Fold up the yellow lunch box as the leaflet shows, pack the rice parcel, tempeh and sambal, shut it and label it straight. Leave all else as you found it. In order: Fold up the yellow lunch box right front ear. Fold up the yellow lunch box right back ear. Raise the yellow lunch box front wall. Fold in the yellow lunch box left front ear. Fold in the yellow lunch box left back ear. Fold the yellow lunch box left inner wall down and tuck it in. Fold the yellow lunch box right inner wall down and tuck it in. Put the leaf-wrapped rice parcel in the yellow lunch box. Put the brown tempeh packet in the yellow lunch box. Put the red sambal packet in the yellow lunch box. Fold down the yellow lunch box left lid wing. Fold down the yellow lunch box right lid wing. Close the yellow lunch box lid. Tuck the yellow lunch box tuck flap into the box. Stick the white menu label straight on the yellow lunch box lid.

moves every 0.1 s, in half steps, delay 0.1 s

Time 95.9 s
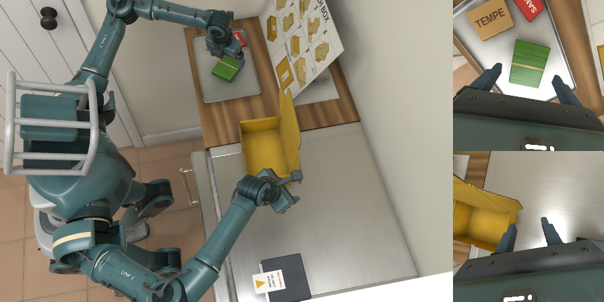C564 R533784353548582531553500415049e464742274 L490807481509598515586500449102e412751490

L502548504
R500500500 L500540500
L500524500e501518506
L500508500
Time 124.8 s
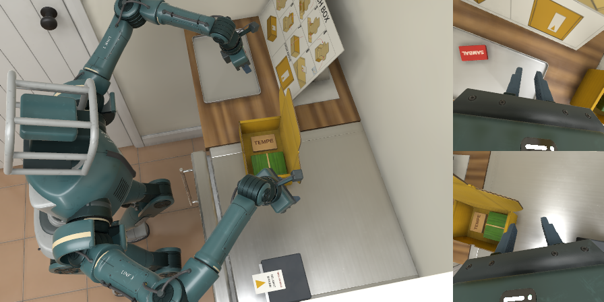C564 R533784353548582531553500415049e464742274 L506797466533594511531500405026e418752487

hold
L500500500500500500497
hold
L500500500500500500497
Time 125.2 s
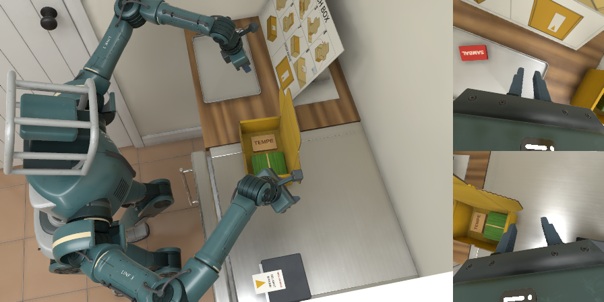C564 R533784353548582531553500415049e464742274 L506797466533594511531500405020e418752487

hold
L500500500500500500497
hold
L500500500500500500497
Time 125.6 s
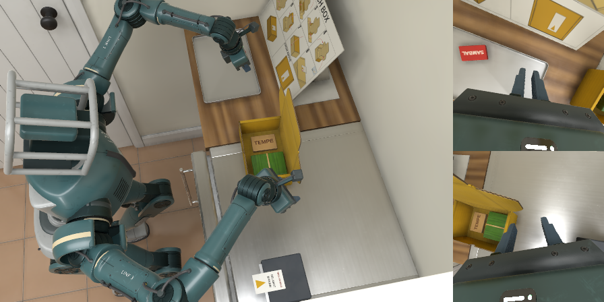C564 R533784353548582531553500415049e464742274 L506797466533594511531500405014e418752487

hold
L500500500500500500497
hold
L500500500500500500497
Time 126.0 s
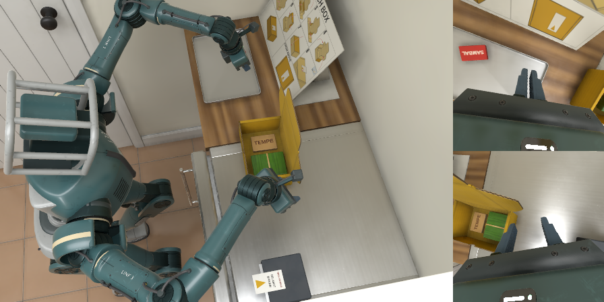C564 R533784353548582531553500415049e464742274 L506797466533594511531500405006e418752487

hold
L499500504500498500540
L494502523498494506540
L488504547494490511540
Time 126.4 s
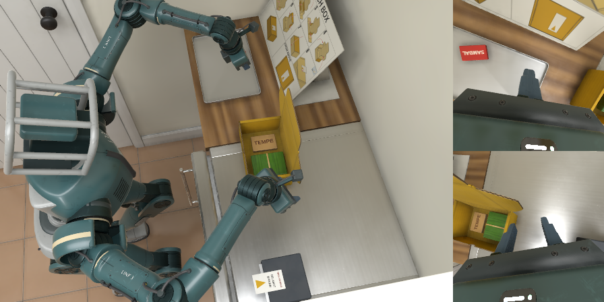C564 R533784353548582531553500415049e464742274 L506797468531594511533500406007e418752487

L481508572492484514540
L476508591491478518540
L474508600490476523540e507504498
L474510600490476523540e512502494
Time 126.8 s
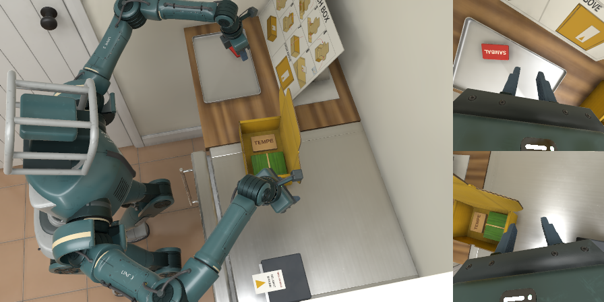C564 R533784353548582531553500415049e464742274 L501799486517598507546499411043e417754488

L477522589492480519540
L481536572494486513538
L488544547497492508500
L496540525500496503500
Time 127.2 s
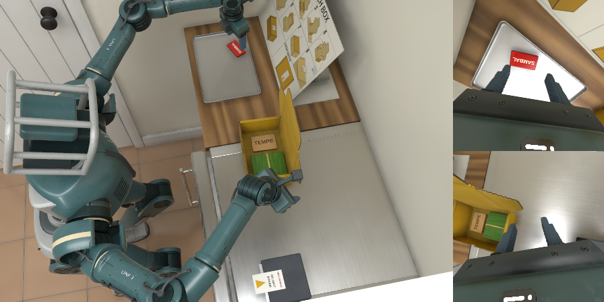C564 R533784353548582531553500415049e464741274 L498805502506600503556499417079e420757488

L500524510
hold
hold
L500504500
L500522500
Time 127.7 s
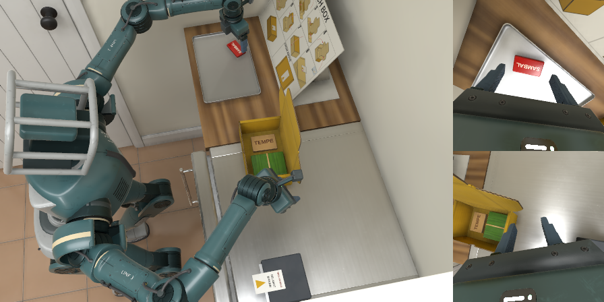C564 R533784353548582531553500415049e464741274 L498808503506600504557500418090e420759488

L502540501
L500546503
L500540500
L500524500
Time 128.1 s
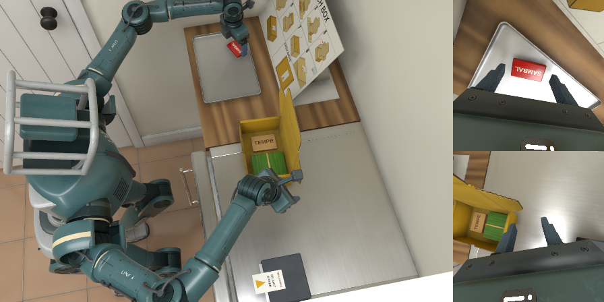C564 R533784353548582531553500415049e464741274 L498816503506600504557500418090e420762489

hold
hold
hold
L500500500500500500497
L500500500500500500496
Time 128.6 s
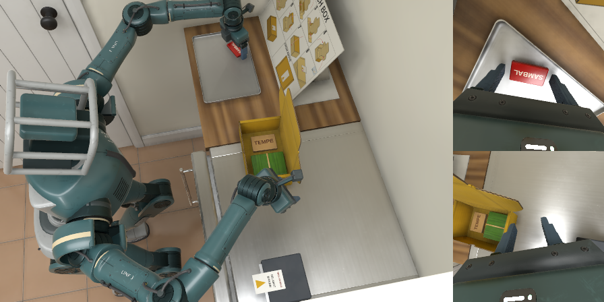C564 R533784353548582531553500415049e464741274 L498818503506600504557500418090e420763489

L500500500500500500497
hold
L500500500500500500497
hold
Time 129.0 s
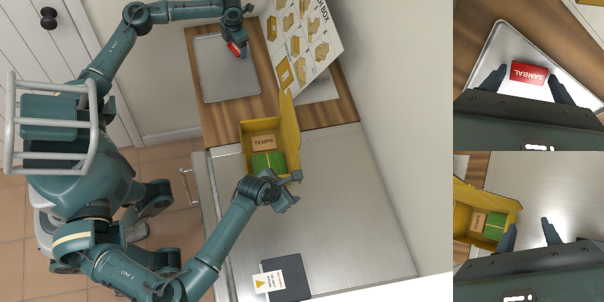C564 R533784353548582531553500415049e464741274 L498818503506600504557500418084e420763489

L500500500500500500497
hold
L500500500500500500497
hold
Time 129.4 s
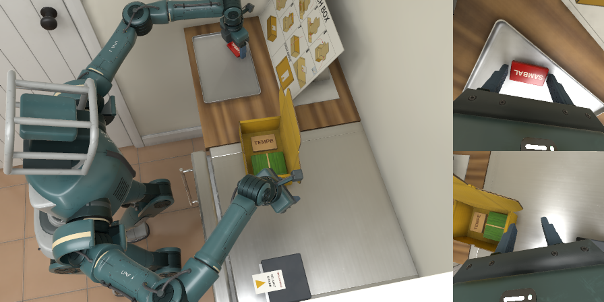C564 R533784353548582531553500415049e464741274 L498818503506600504557500418075e420763489

L500500500500500500497
hold
L500500500500500500497
hold
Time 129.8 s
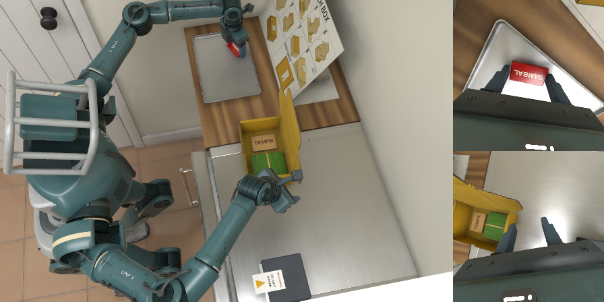C564 R533784353548582531553500415049e464741274 L498818503506600504557500418072e420763489

L500500500500500500497
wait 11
L501488498
L501468498e502480494
L504452485
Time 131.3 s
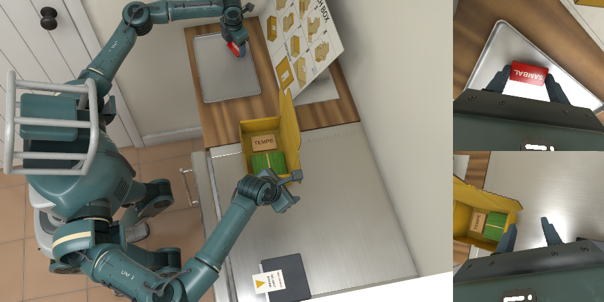C564 R533784353548582531553500415049e464741274 L498816503506600504557500418069e420761489

L508442458500502500500
L515442433500504500500
L518446420500506500500
L521452409499508502500
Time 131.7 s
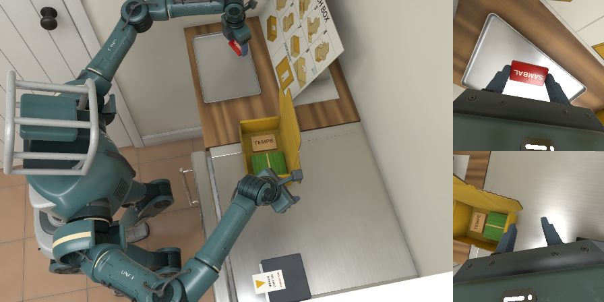C564 R533784353548582531553500415049e464742274 L500805493506600504555500416069e421757487

L522460402499508502500e521470473
L523472398500510500500
L524484393500514500500
L524492389498516499500
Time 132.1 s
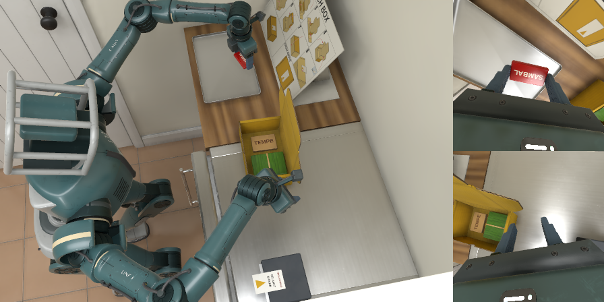C564 R533784353548582531553500415049e464742274 L504797472506600504549501413069e426751482

L524496389498516499500e537486463
L525494392500516500500e538484456
L524494389500516500500e543486450
L524496389497516500500e544492448
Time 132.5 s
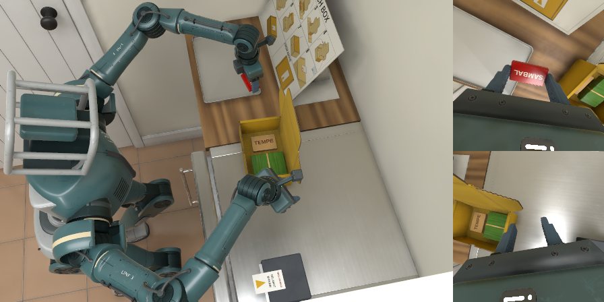C564 R533784353548582531553500415049e464742274 L510796445506600503536501407069e437748471

L525496392498516499500e542492444
L523496391500516500500
L523498391500514500500
L523500391500512500500
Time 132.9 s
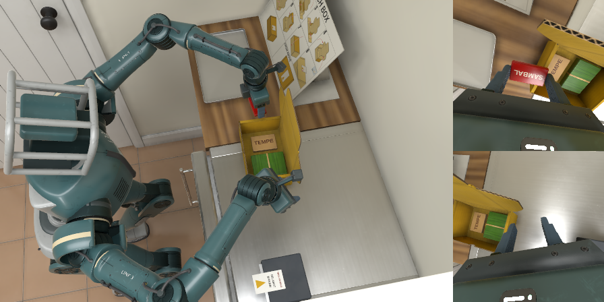C564 R533784353548582531553500415049e464742274 L515795421506600502526500403069e446747457

L523500391498510499500e537500422
L523502388498510499500e533500414
L523502391500510500500e529506408
L522514402500510500500e527516414
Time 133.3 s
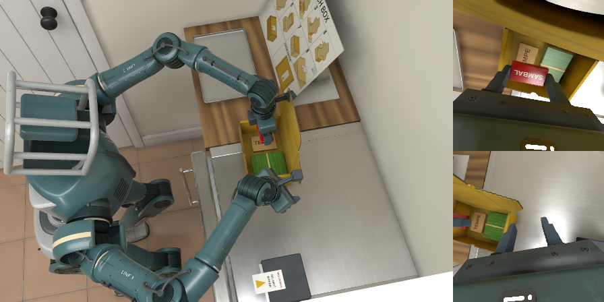C564 R533784353548582531553500415049e464742274 L519796400506600501519500402069e452747444

L517534427501508498500e519524438
L512554456e513530467
L507560482498502499500e511526493
L504558498
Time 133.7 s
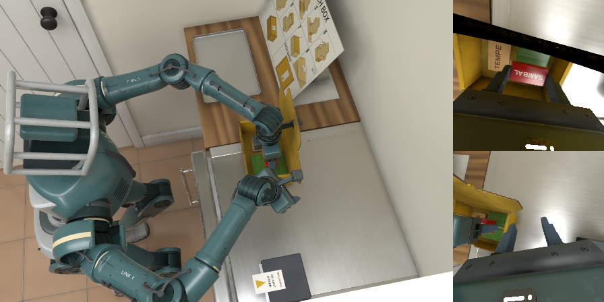C564 R533784353548582531553500415049e464742274 L522806386507600501514500401069e457753429

L502548501
L500532500
hold
hold
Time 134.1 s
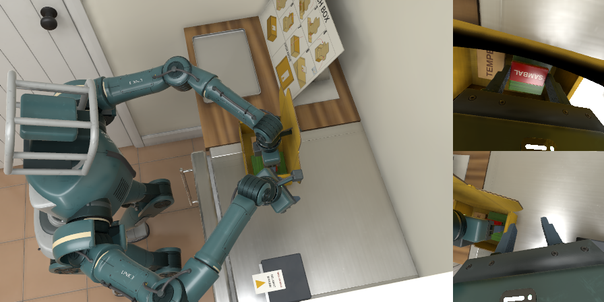C564 R533784353548582531553500415049e464742274 L522813386507600501514500401069e458756431

hold
L500500500500500500507
hold
hold
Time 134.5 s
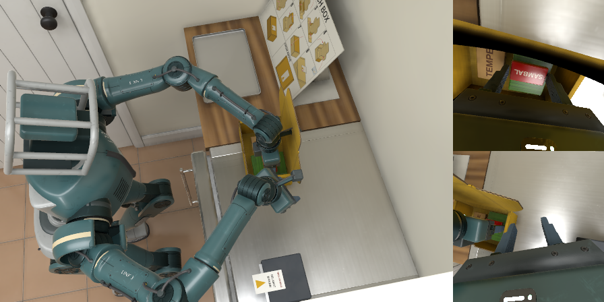C564 R533784353548582531553500415049e464742274 L522813386507600501514500401076e458756431

hold
L500488500
L499464502
L495438509
L490420525501502496500
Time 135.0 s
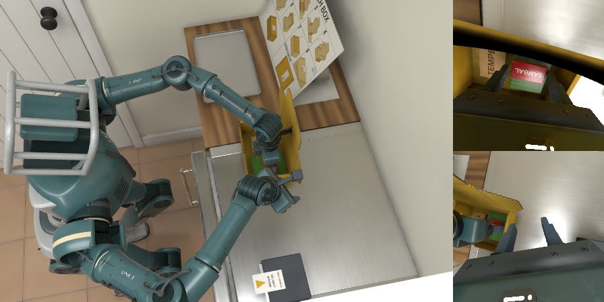C564 R533784353548582531553500415049e464742274 L522808386507600501514500401076e457754431

L492424558498506486500e470450566
L499452594497510475500e456460610
R507500511501496498500 L506476620495514468500e445480630
R517500527503488492500 L510486628497514465500
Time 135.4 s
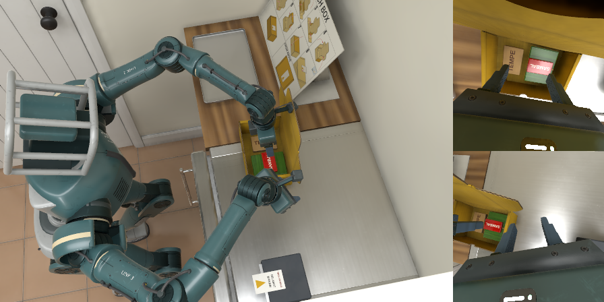C564 R533784353548582531554500416049e464742274 L521795401520598499509497400076e448746451

R524498537505486491500 L509484627497514465500
R524498540504490495500 L508482624496514463500
R519500531502494497500 L510482626496514463500e423526600
R509500515501498498500 L514484624496514463500e424532585
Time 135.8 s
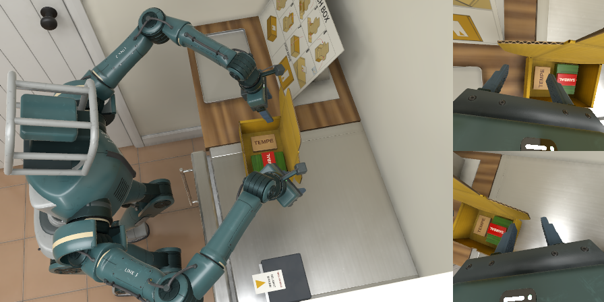C564 R538784361549579537561500420049e468744279 L523791428546589492497493400076e433750475

L524480611497516462500e432538569
L541480596497516459500e454542548
R500500500 L554482566497514465500e483534522
L557490528499508479500
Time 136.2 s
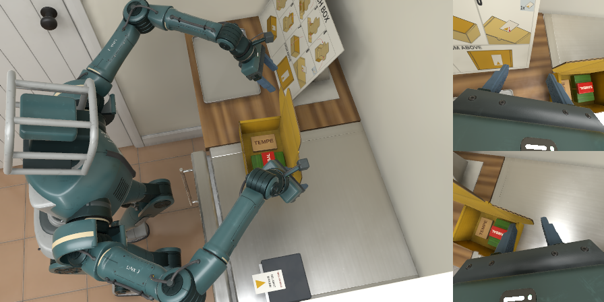C564 R539784362549579538561500421049e468743279 L529787449565574484484493401076e423756485

L544496499
hold
hold
hold
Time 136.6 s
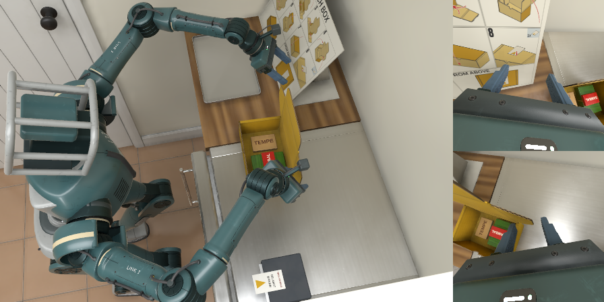C564 R539784362549579538561500421049e468744279 L538786452571567481480494402076e427759484

hold
R498500509 L500500490498500499524
R498500519 L501500480498498499500
R496500525500498500500 L500500474
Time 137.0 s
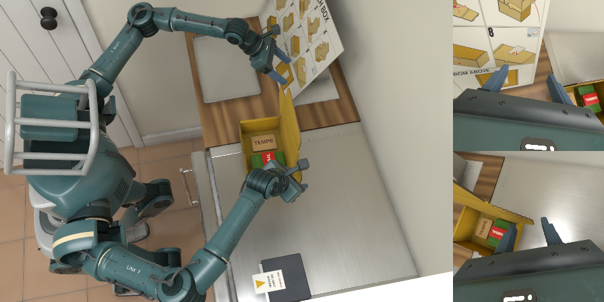C564 R539784362549579538561500421049e468743280 L538786452572567481480493402082e427759484

R495502522 L496500476
R482504516500502500500 L482500478
R468506515499506502500 L466502475
R457512525498512503500 L458502466
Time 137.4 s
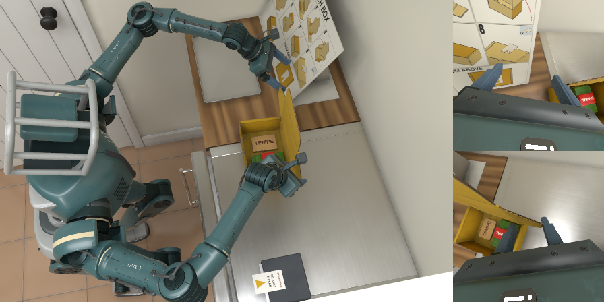C564 R537784365550579536559500419051e468742282 L535786447572567482482493402099e425758485

R456518536497518508500 L460502458e481486508
R464522538494524513500 L468504457500500500500
R471516536492528517500e503470564 L474504456
R479512532492530519500 L483504461
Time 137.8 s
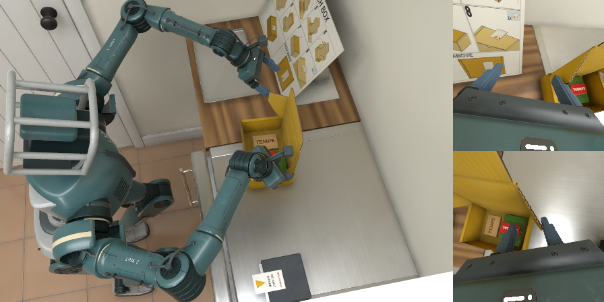C564 R529787372549583526546500411050e468736292 L527786439572566482481493402100e421756486

R485508529491530521500 L488502467
R491504524491528524500 L493502474500500500500
R497498520493526525500 L493502479
R500494516494524523500 L492502484
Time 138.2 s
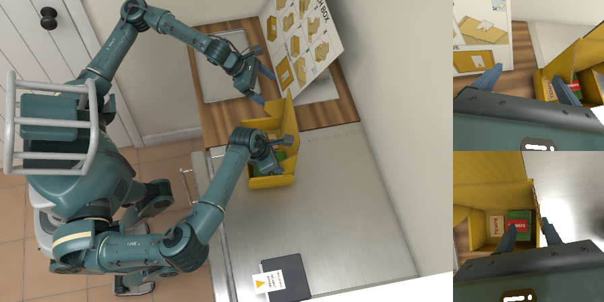C564 R526788377539592510526500403050e470735306 L524786433573566482482493402100e422755486

R498496512497520520500 L493502487
R499496507498512512500 L496502492
hold
hold
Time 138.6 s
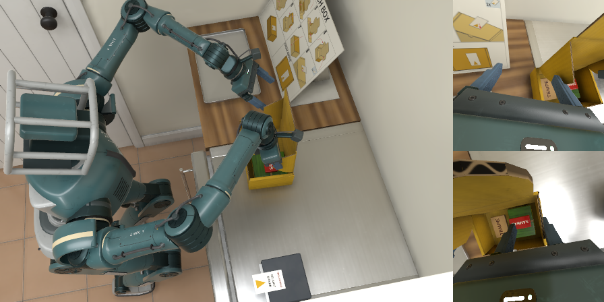C564 R526787379528596504514500401050e471736313 L523787431573566482482493402100e422754485

R499500502
R500500500500500500460
R501500496500500500460 L503500500
R503500492499500502460 L503498500
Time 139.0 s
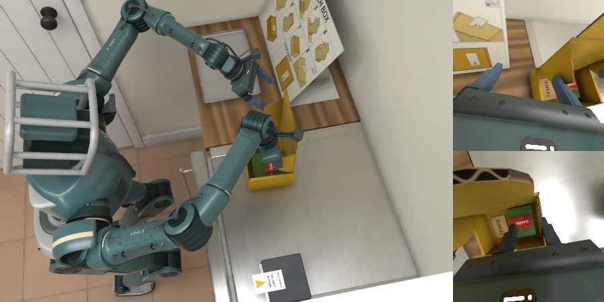C564 R526787379529596504514500401037e471736312 L523787431572566482482493402100e423754485

R504498488500500503463 L506498499
R506498487500500503500 L506498499
R508498483 L506500499
R508496483500500503500 L506500499500502500500
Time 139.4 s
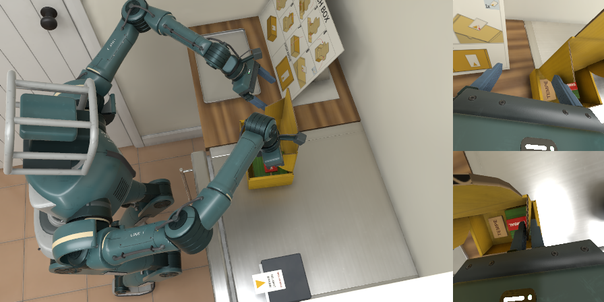C564 R527787376527596503513500401003e471737311 L524787431572567482481493402100e423754485

R506498487500500503500
R503498487
R493508492502502488500 L492504497
R485518496503500474500 L483508496
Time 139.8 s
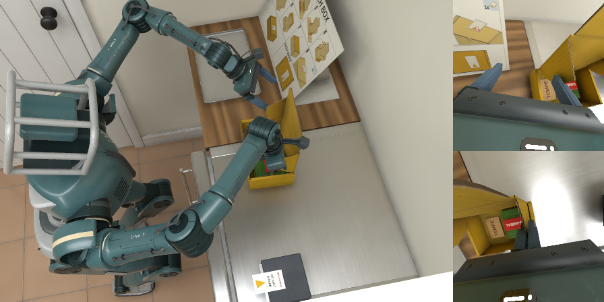C564 R527787374529596503513500401002e471736308 L524787431572567481481493402100e423755485

R480524497503500467500 L477512497
R480526497505500465500e477472468 L478514498
R481526498505500465500 L480516497
R483526499503500467500 L481516498
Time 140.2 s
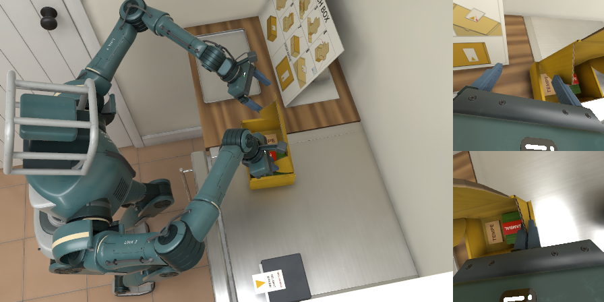C564 R524791373555583507513500401002e466730300 L520790430572567481481493402100e420756487

R483526499505500468500 L483516496
R483526499506500467500 L484518498e489502507
R486528499505500465500 L486518499499500502500e491500505
R489524501504498470500 L492514507496500505500
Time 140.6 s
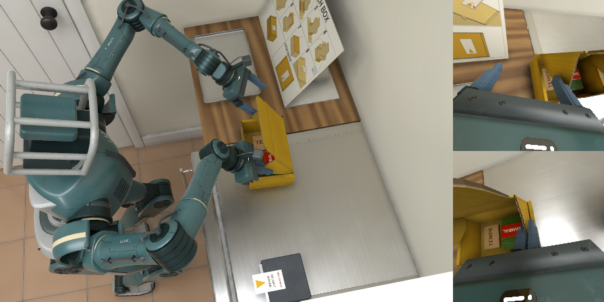C564 R521796372575565509512500401002e464727301 L516794430572567481481493402100e418757488

R492516501502498481500 L510496526489500517500
R496508502 L530476542478498531500
L545460531470498540500
R500504500502500501500 L549456506469498545500
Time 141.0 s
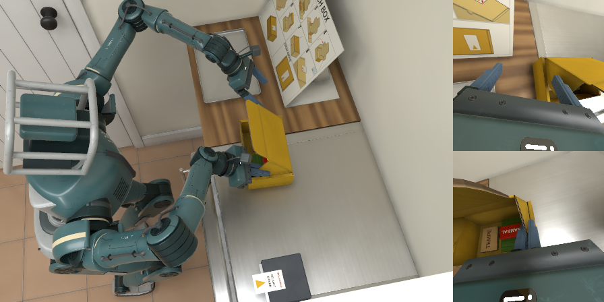C564 R519797372581558510513499401002e464727303 L520791436561575474484480403100e420757488

L531472461468498546500
L510496421467498545500
L499510402468498543500e563502440
L496514399468498543500e559506439
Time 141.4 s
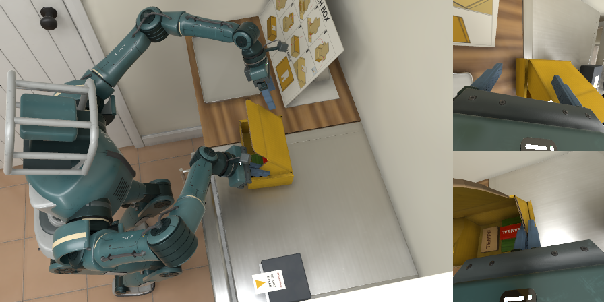C564 R519797372581558510513499401002e464727303 L525787422530583453497451413100e438755473

L492516414476498537500
L489522437486498527500
L487526464496498515500
L487532484505500507500
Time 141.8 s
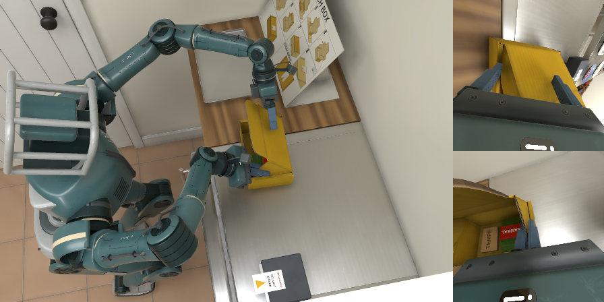C564 R519797372581558510513499401002e464727303 L523790409514581443510442419100e445757465

L491534495
L492540497507502501500
L494538498
hold
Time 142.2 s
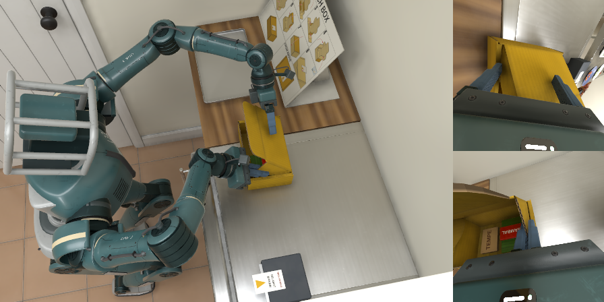C564 R519798372581557511513500401002e464728302 L522793408515581444511442419101e445758466

hold
R504498501499502504514
hold
hold
L494530498
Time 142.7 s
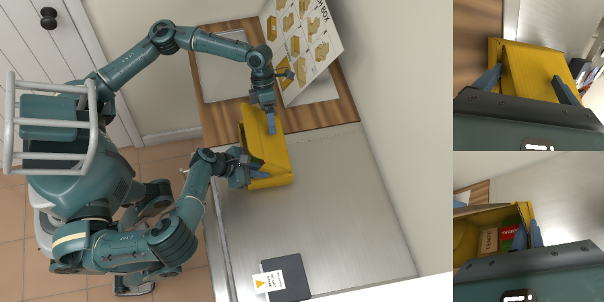C564 R519798372581558511513500401013e464728303 L522793408515582445511444418099e445758466

R497496500
R484484498
R470472496499498502500 L494530498503502505500
R460462496 L495532496509502507500
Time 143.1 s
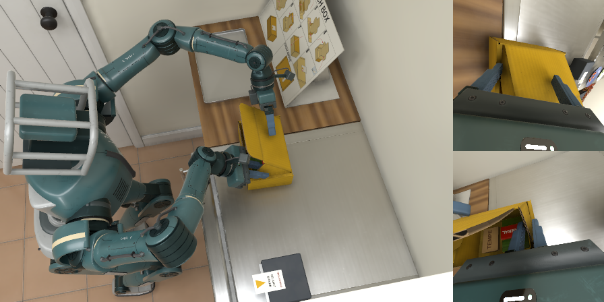C564 R517795372580559510513500401016e462725301 L522794407515583447510445417099e445758465

R454458499500500503500 L495534496515502507500
R448452510499500504500e465466495 L495534496518502507500
R447450524499500507500e465466508 L495532496513502506500
R448448540498500509500
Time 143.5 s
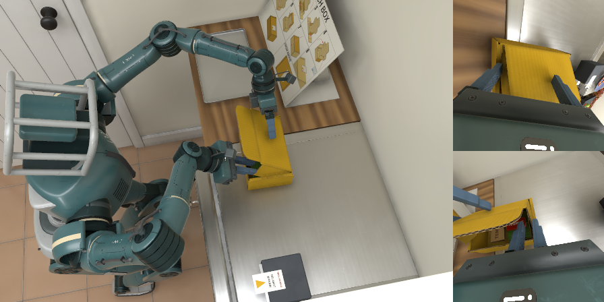C564 R506785373579561511514500401016e455718300 L522795407513589457511455411100e447755461

R449446551498500512500
R452446557498500512500 L494526501
R463450560498500509500
R482456565499500507500
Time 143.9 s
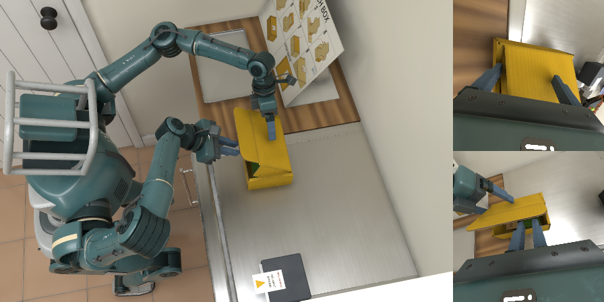C564 R495774384574567510513500401016e451714308 L522796406513590458511457410100e447755461

R503464561499500507500
R520474542
R525482523
R517492508
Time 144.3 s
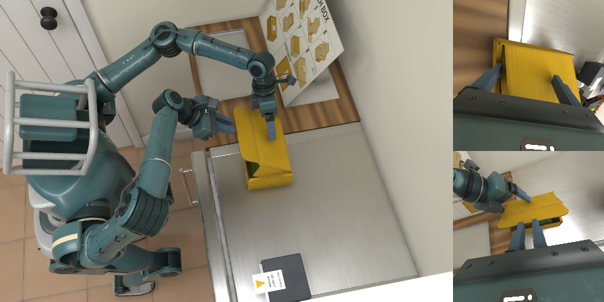C564 R495767394571570509513500401016e451715315 L522796406513590458511457411099e447755461

hold
L496526499499500504500
hold
hold
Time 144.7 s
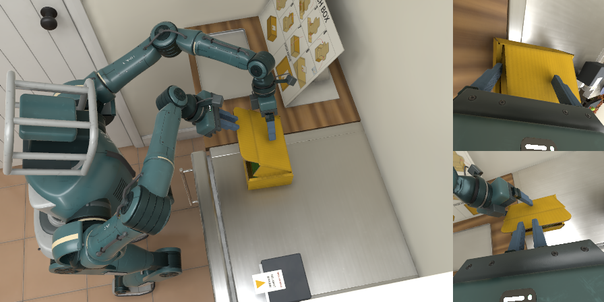C564 R497766395571570510514500401016e452715315 L522796406513590459511457410100e447755461

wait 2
R504502501
hold
R503502502
hold
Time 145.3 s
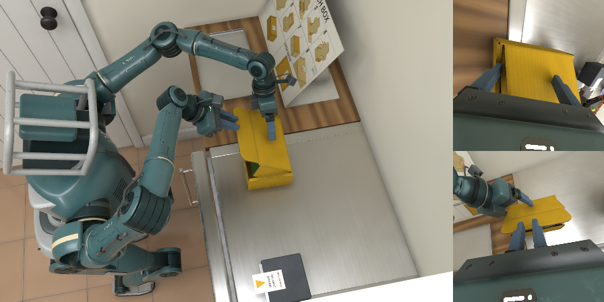C564 R497766395571569510513500401016e452715315 L522796406513590459511457410100e447755461

hold
R500514500500498500500
R498528499
R498536499500498500500e503502500
R497538498500498500500e502502501
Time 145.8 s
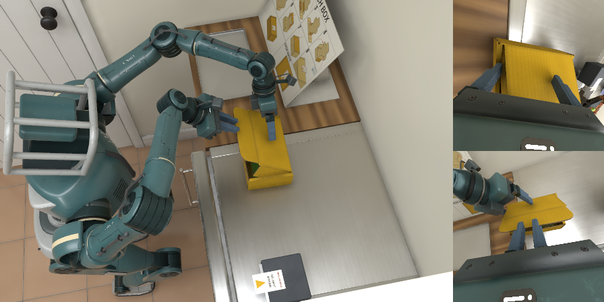C564 R497771395571569511515500401016e452716315 L522796406513590459511457410100e447755461

R496536499e503504502
R494538498e505504504
R494548498e507506508
R494554498e508508512
